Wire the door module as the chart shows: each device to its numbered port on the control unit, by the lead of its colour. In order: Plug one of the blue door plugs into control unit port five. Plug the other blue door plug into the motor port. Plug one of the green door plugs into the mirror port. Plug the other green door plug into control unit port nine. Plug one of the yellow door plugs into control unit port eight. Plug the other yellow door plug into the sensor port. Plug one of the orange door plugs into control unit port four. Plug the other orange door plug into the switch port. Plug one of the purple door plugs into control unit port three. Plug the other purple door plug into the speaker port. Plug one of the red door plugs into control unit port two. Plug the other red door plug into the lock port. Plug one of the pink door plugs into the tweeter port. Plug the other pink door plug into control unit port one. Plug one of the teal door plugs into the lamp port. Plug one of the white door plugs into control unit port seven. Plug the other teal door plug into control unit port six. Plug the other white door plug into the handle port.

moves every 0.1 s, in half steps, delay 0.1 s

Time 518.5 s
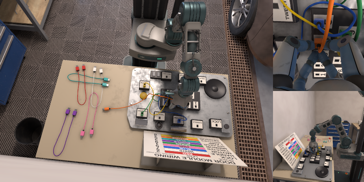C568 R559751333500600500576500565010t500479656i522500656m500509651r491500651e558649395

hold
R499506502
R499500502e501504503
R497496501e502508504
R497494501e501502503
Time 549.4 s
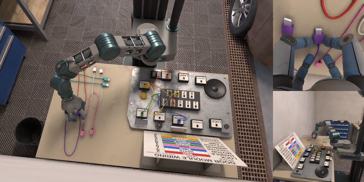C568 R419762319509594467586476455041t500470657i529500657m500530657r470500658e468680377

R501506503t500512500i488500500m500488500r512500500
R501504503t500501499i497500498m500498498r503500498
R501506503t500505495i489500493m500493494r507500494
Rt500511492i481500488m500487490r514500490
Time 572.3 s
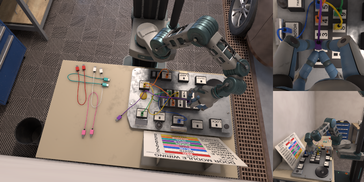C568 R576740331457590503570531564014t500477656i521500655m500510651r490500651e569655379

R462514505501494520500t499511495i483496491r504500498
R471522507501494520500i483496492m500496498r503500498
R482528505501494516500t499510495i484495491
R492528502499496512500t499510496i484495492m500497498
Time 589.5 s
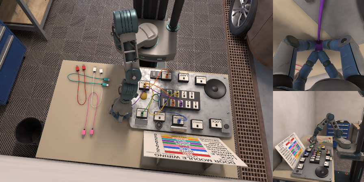C568 R476763317475591466501465406012t500479655i523500656m500509650r490500651e490651387

R498492499t500513494i474500486m500490494r510500494
R498478499t500514493i473500484m500489493r511500493
R499450497t500511495i477500488m500493496r507500496
R502422501499502497500t500508496i481500490m500497498r503500498
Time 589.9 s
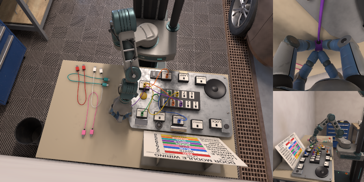C568 R476761316475591466501465406011t500479655i523500656m500509650r490500651e488652390

R508404503502504494500t500509496i480500489m500496497r505500497
R513396506503506492500t500511494i477500487m500493495r508500495
R523396509505508489500t500514494i475500486m500490494r511500494
R531398514507510486500t500515493i474500485m500489493r511500493
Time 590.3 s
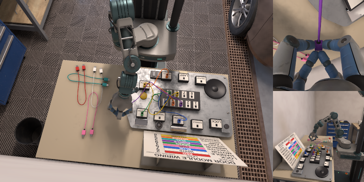C568 R478742317478592467497466406013t500478656i523500656m500510650r489500651e487647400

R544406521509512484500r511500493
R555414526510512482500t500514493
R565424533510514478500
R574436537511516476500
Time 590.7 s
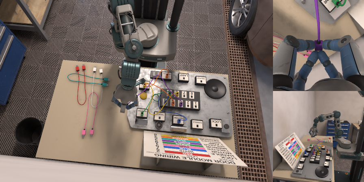C568 R487722322486595473487471405012t500478656i523500656m500509650r490500650e486643408

R583452542513518475500
R589464544512518472500
R592478546513518470500
R594488548513518470500
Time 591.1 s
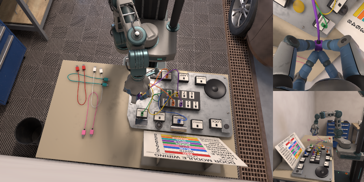C568 R504712330501598481471482406012t500478656i523500656m500509650r490500650e486642412

R595496549514518469500
R595498549516520467500
R594500550516520467500
R595502549516518467500
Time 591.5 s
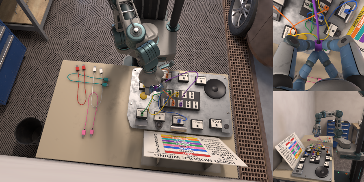C568 R524710340519597488456498410012t500478656i523500656m500509650r490500650e486642414

R597504550513518467500
R597504550513518467500
R596504552513518470500
R597508550512518472500
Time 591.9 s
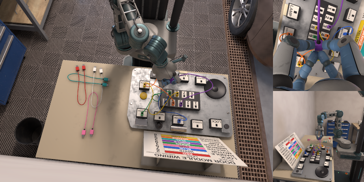C568 R547710352541591493444518419012t500478656i523500656m500509650r490500650e486642416

R597516550512516472500
R594524550511514474500
R591534548509512477500
R586546545509512480500
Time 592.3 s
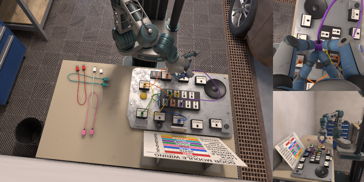C568 R565713361554584494441533427012t500478656i523500656m500509650r490500650e486642416

R576564541507512483500
R564578534506510485500e533506474
R547586527504506488500
R528586519501504491500
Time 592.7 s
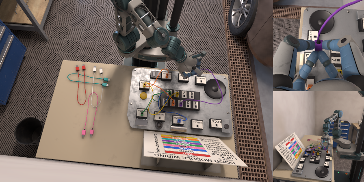C568 R583727369564577493440545434012t500478656i523500656m500509650r490500650e493643410

R516572509
R508554503502502497500
R501530503
Rt500512495i478499488m500493496r507500496
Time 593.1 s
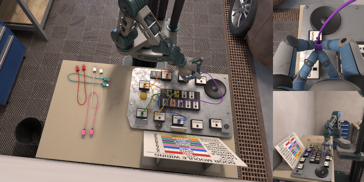C568 R586741371566575493440547435012t500478656i523500656m500509650r490500650e499644405

Rt500509496i482499491m500497498r503500498
Ri482499491
Ri482499491m500497498
Rt500505499i490499496m500503502r497500502
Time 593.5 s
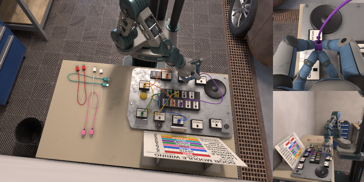C568 R586741371566574493440548435013t500478656i523500656m500510650r489500651e499645405

Ri490499496
Rt500505498i490499495r498500501
Ri490499495r499500500
R512500501i492498497m500502501r498500501
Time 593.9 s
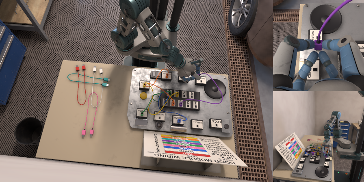C568 R586741371566574493440548436017t500477657i523500656m500513652r486500652e499645405

R526502498497500501500t500505498i493498497m500503501
R538504497t500504498i493498497r497500501
R546504497i493498497m500502501
R544508496498500499500i494498498m500502501e532514488
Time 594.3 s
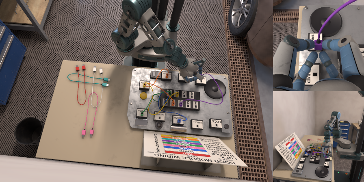C568 R592742370566575492440547435020t500476657i523500656m500515653r484500653e504645402

R539516496496500499500i494498498
R523524499t500505498i492498497m500499500r501500500
R510528500t500506497i489498495m500497498r503500498
R501526498t500503499i494498497m500501500r499500501
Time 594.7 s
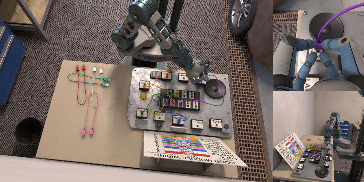C568 R598746370566574491440545434020t500476656i523500656m500516654r484500653e510648400

R497522501i494498498
R497518501i495498498
R500514500i495497498
R500510500t500504498i495497497
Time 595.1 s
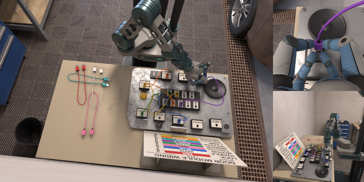C568 R598750370566574491440545434022t500476657i523500656m500517653r483500654e512649398

R500510500i495497498
R498508499i495497498
R498506499i493497497r500500499
R497504501500500510500t500506498i491497496m500498499r502500498
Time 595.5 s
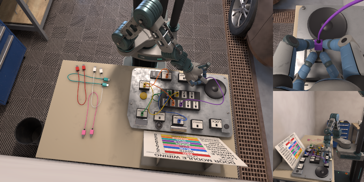C568 R598752370567574491440546434022t500476656i524500656m500517654r483500654e513650397

R497500501502500521500t500507497i489497495m500496498r504500498
R496498502502500528500t500508497i487497495m500494497r505500498
R494496501503502534500t499509496i486497494m500493497r506500497
R494494501504502537500t499510496i484497493m500494497r506500497
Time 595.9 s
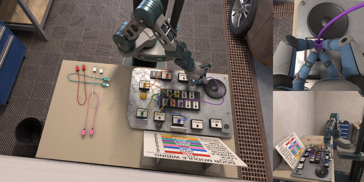C568 R598751370555583492434537434017t500477656i523500656m500513651r487500652e515648398

R494494501504502539500i484497493
R494494501503502541500i484497493
R497494501503502541500i485497493
R500496500504500544500i485496493
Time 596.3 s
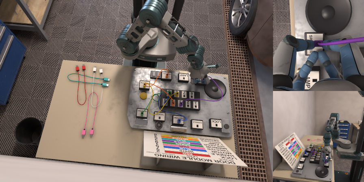C568 R596750370534594494426523436014t500477656i523500656m500511651r489500651e520648397

R503496499505500545500m500497499r503500499
R504496501504502547500t500510496i484500493
R504496501503502546500t500511495i483500492m500496498r504500498
Rr505500498
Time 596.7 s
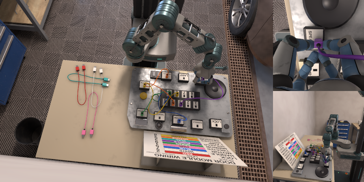C568 R596749370503600498422501437014t500477656i523500656m500511651r489500651e533651393

R500502500501500506500
R494502501499500497500
hold
hold
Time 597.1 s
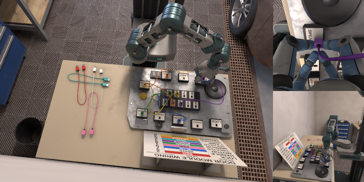C568 R596749370494600498422494438014t500477656i523500656m500510651r489500651e539652392

hold
hold
hold
hold
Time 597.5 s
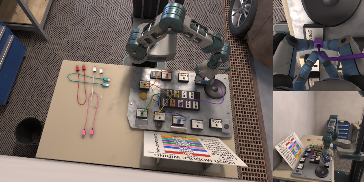C568 R596749370494600498422494438014t500477656i523500656m500510651r489500651e539652392

R497502501499500497500t500514494i479500489m500492495r508500495
R496504499500500493500t500521489i469500481m500482488r518500488
R496508499t500522489i467500480m500481488r519500487
R497512498m500482488
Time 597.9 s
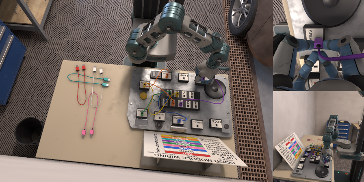C568 R596749370496600498422496438012t500478656i522500656m500509650r490500651e537652392

R498516499t500521489
R498518499
R498518499
R498520499
